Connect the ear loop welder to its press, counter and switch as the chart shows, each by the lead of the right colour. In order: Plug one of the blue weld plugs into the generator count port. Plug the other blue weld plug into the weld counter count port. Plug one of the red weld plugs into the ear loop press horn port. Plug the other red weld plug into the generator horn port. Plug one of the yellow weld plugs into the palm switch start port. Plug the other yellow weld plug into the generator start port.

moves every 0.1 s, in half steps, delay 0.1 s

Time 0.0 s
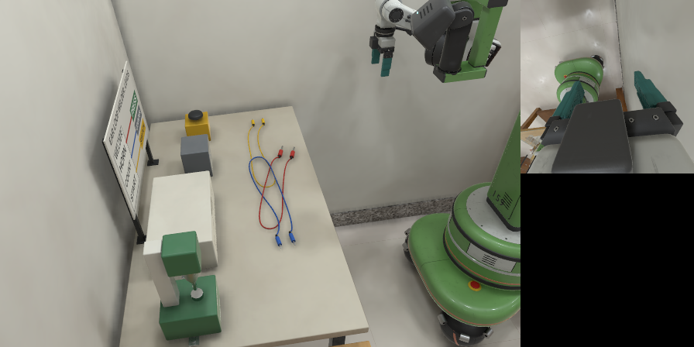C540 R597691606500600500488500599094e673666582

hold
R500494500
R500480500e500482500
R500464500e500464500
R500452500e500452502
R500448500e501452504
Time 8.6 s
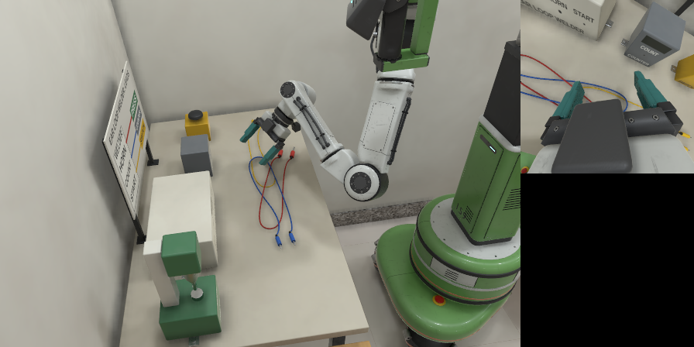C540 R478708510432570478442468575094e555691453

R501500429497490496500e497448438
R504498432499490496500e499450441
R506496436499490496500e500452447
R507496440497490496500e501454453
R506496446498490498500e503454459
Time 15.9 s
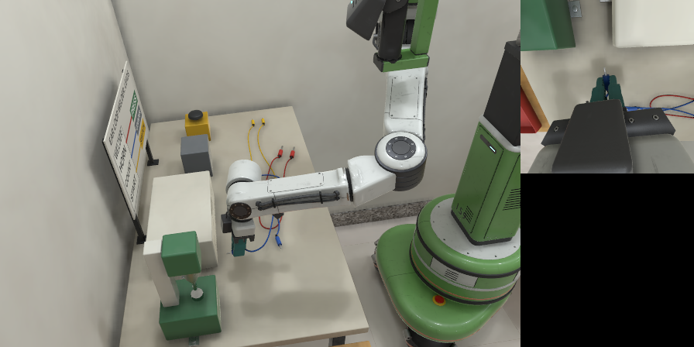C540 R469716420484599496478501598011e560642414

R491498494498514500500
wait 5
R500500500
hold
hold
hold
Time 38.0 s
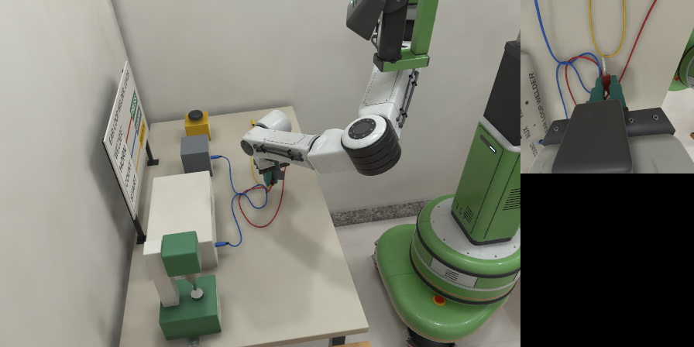C540 R492718486491598520591500541014e545633416

R486498401500462500500
R486496401498462500500
R484496401498462500500e546488487
R484496401500462500500e541488490
R484498401500462500500e537496493
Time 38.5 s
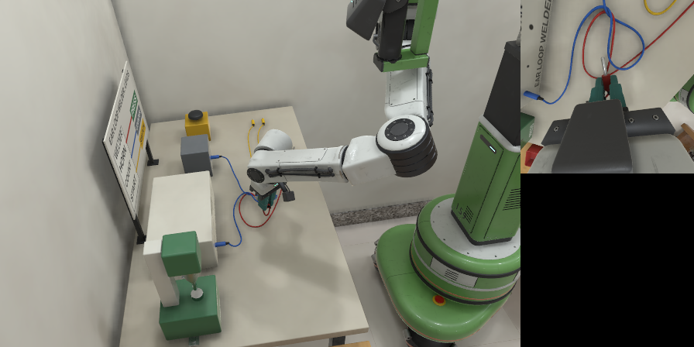C540 R487718460485598515572500570014e560630410

R486498401498462500500e535496493
R486498401498462500500e530496495
R486496401500462500500e524500498
R486498401500462500500e518502499
R486498401498462500500e514504499
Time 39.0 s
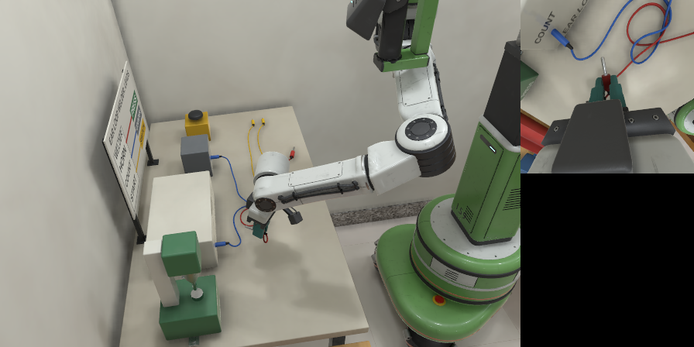C540 R484717434481598509544500590014e569630409

R486498401498462502500e506500499
R486496401498462502500
R485496399498462500500
R486498401500462500500
R485500405500464500500e482506503
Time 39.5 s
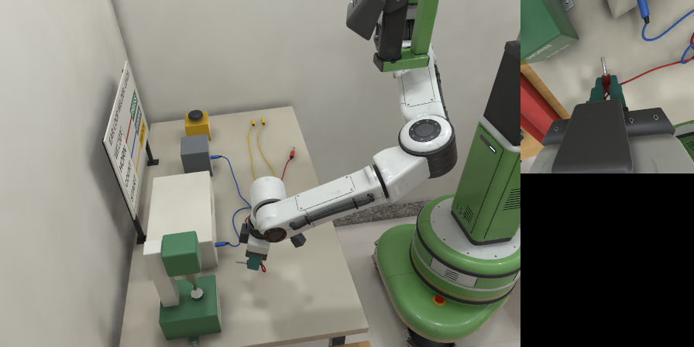C540 R480717408479598502511500599014e570631409

R483506420498470500500e476506504
R482514436498476500500e469512506
R483524461498484500500
R483526477498492500500
R488522490
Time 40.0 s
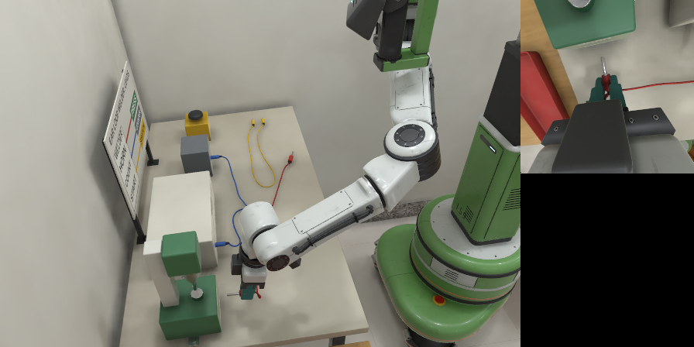C540 R475720391479598497489501599014e564634410

R491514498
R496506501500500500500
hold
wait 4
R500500500
hold
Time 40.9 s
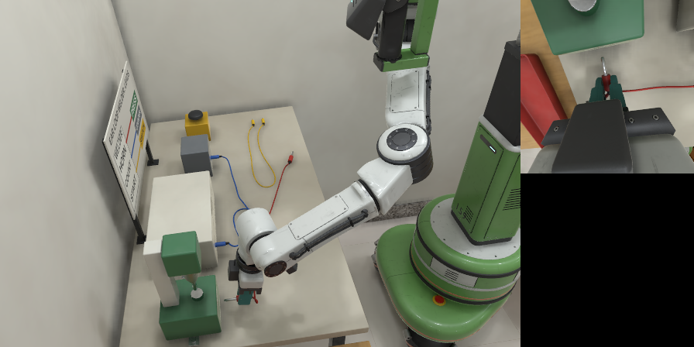C540 R474723390479598497488501599014e561636412

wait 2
R496500499
R492500499
R487498498
R486498499
R486500499
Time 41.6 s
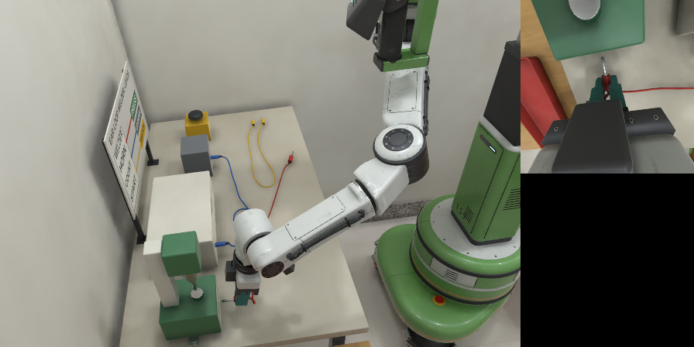C540 R472723390479598497488501599014e559637412

R486500499
R489498498
R492498499
hold
hold
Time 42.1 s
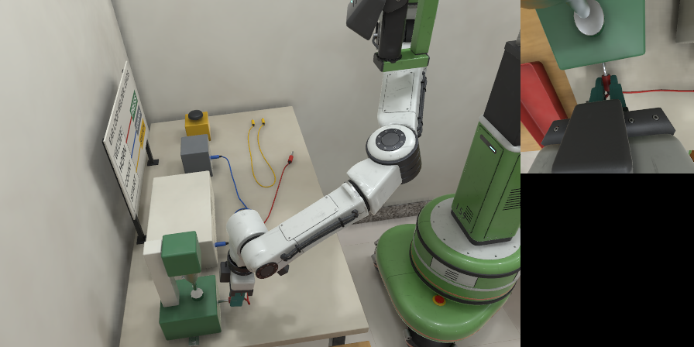C540 R469723389479598497488501599014e556637413

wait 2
R494500499
R486500499
R482500499
R482500499
R479500498
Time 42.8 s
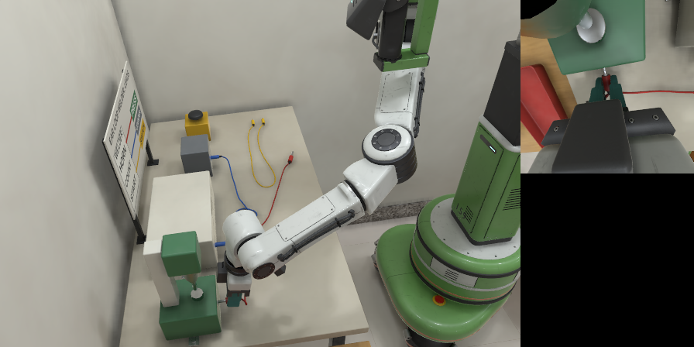C540 R467723389479598497488501599014e554638414

R479500498
R475500498
R471500497
hold
hold
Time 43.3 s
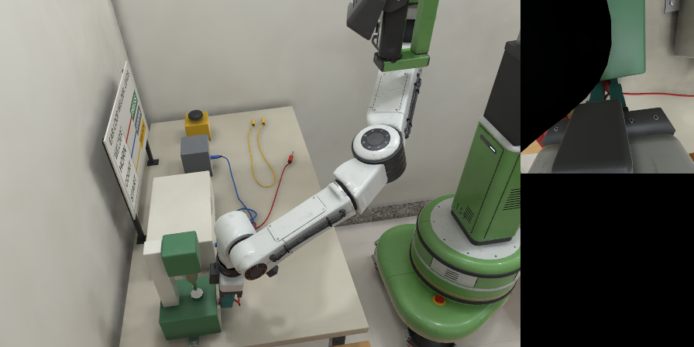C540 R463723389480598497488501599014e549639416

hold
R494500499
R500500500
R502500502
R504500501
hold
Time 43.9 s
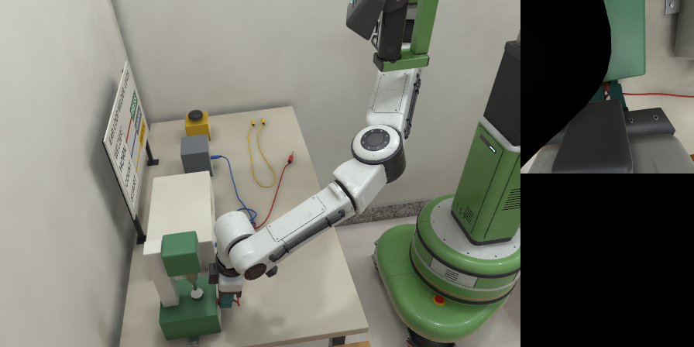C540 R463723389479598496488501599014e549639415

hold
R500498502e496492499
R500498502502500500510
R500498500
R500498500500500500500
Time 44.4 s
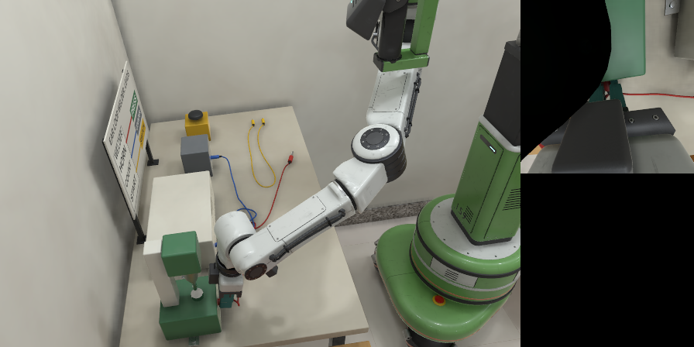C540 R463723389479598497488501599014e549638415

hold
hold
R500500500
hold
hold
R502492502500500500503
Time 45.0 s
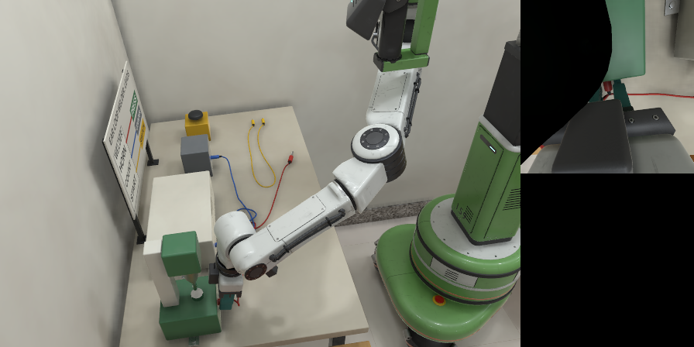C540 R463723389479598497488501599024e549638415

R505482503
R510472508500504500500
R514468522500510500500
R523468547500518500500
R528474572500526500500
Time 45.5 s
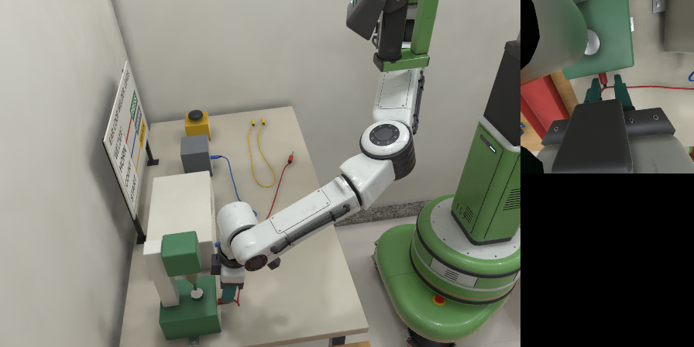C540 R465717392478598498492501600027e553635413

R532486598500538500500e544480486
R536496615502546500500e537482489
R538502627502548500500e529490493
R538504629502548498500e524498496
R538504629500550498500e512498498
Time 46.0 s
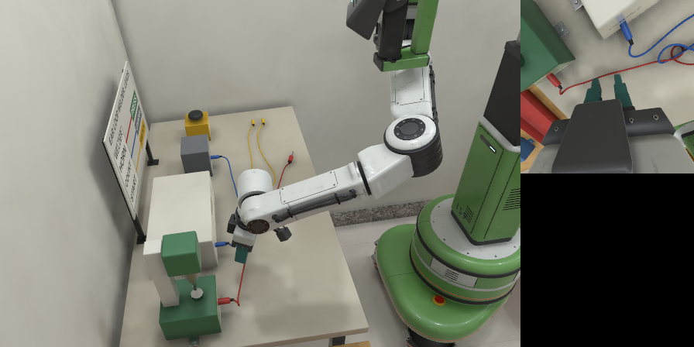C540 R474715420479598505528501596027e563630410

R540504627502550500500e502498500
R540504627502550500500e492498501
R540504627502550500500e484500503
R538504629502550500500e472502505
R540504627502550500500e463506509
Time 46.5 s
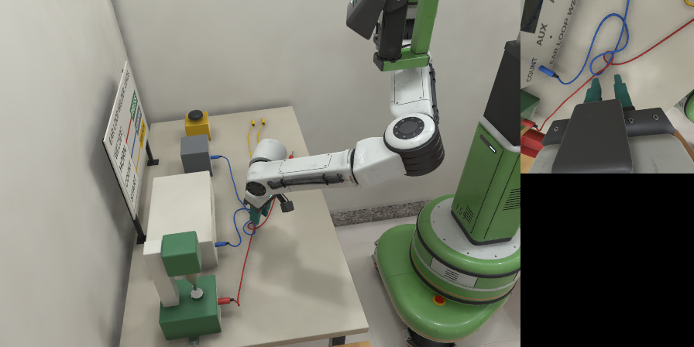C540 R484716453484598514567501574027e564629410

R540504627500550500500e453504511
R540504627500548498500
R539504625502548498500
R541502625502550500500
R541502625500550500500e417516536
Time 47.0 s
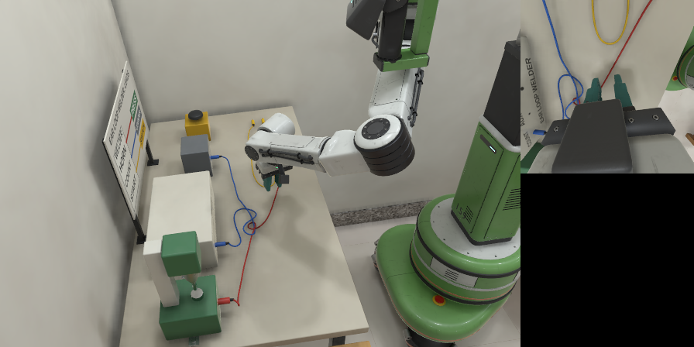C540 R495717485492598520592500538027e551631413

R539504625500548500500e405516546
R539504625502548500500
R541502621502548500500
R536502609500544500500
R531502592500536498500
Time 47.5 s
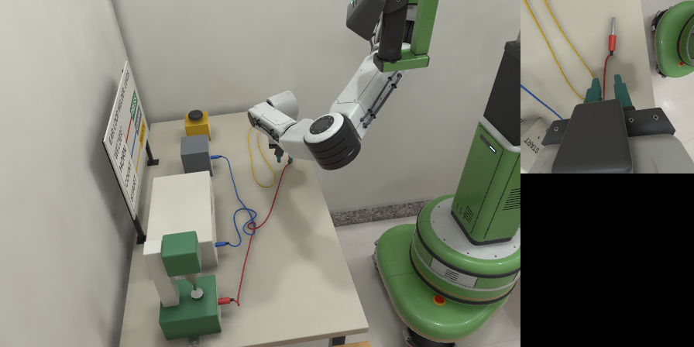C540 R505718517501598522600500495027e527637426

R522500565500526498500
R514500542500516500500
R506500519
R501500506502502500500
hold
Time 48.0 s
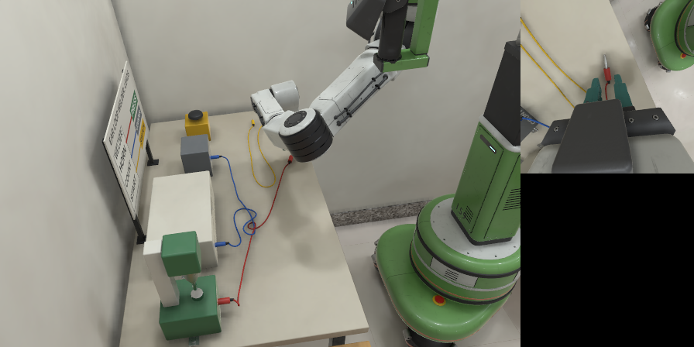C540 R509719530505598521598500478027e514641438

hold
hold
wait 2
R500512500
R500528500
R500546502500502500500e500520510
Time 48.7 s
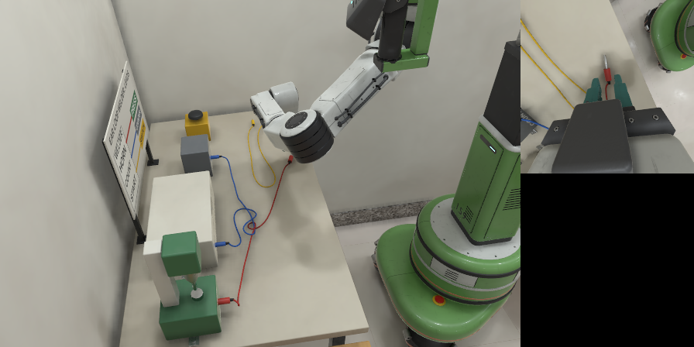C540 R509720530506597522597499478027e515641438

R502554502
R502548500
R502534500
R500520500
R498510500
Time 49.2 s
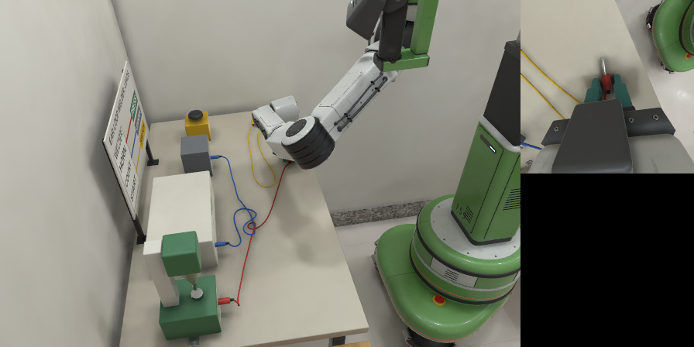C540 R510732530506597522597499477027e516647440

R500504500
R500502500500500500474
hold
hold
hold
hold
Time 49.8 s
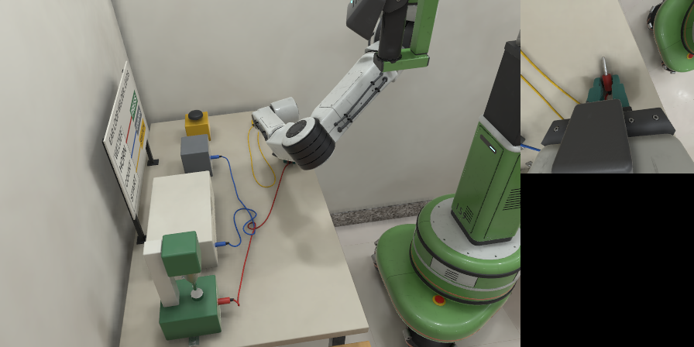C540 R509732530506597522597500477016e516648440

hold
hold
hold
R502492502
R502480500
R497462496500498500500
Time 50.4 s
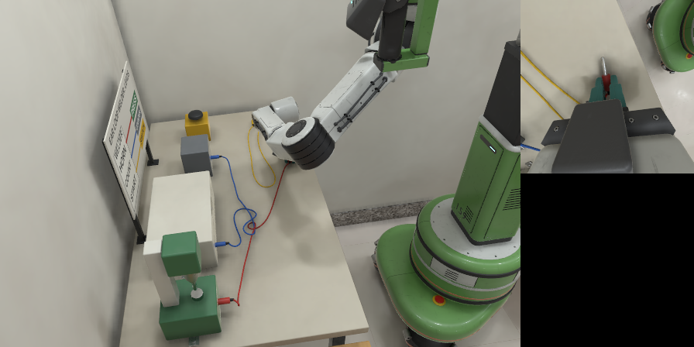C540 R509731530506597522597499477014e516648440

R494452491500492500500
R486450478498480500500
R473454462500464500500
R459470443500448500500
R450484430500438500500
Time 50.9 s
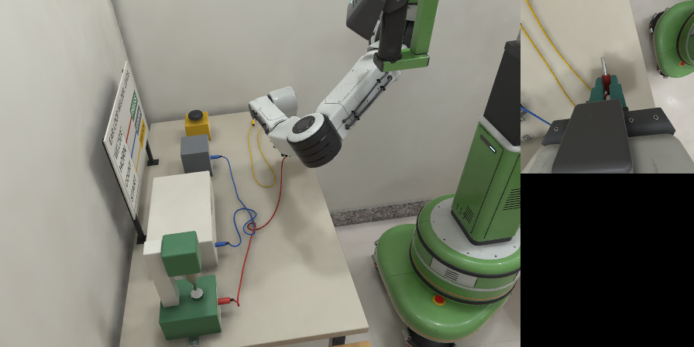C540 R505720524501598522600500496014e519642435

R447492422500430500500e561494454
R444494419498428500500
R444494417498426502500
R444494417498426502500
R446496416500426500500
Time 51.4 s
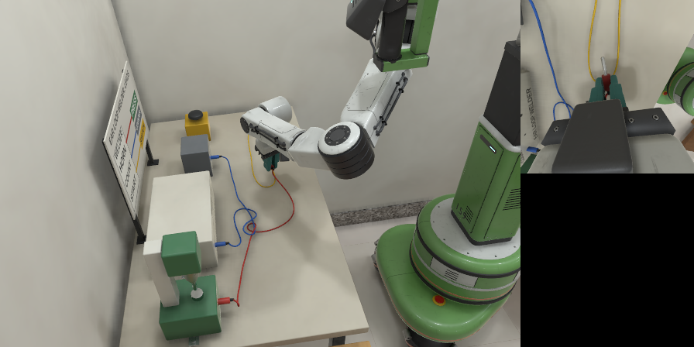C540 R491718504488598518583500556014e534641423

R444496417500426500500
R446494414498428500500e528504489
R446494414498428500500e519502492
R448496416498428502500e515506495
R451500422500432502500e508510501
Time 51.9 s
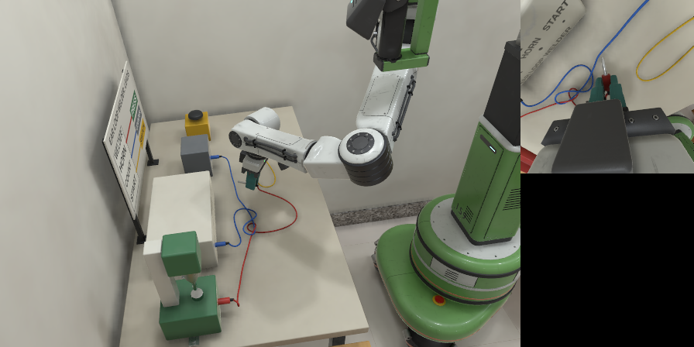C540 R476717481480598506530500595014e544643419

R453506433500442500500
R458514447500454500500
R469522467498472500500
R478524482498486500500
R484520493
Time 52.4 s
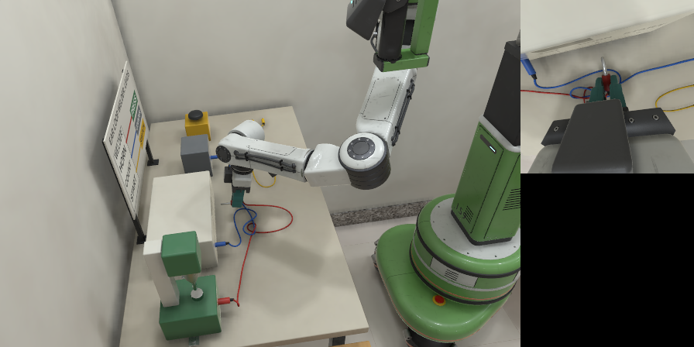C540 R466720467479598497489501599014e544646420

R491514498
R496508501
hold
hold
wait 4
R496498499
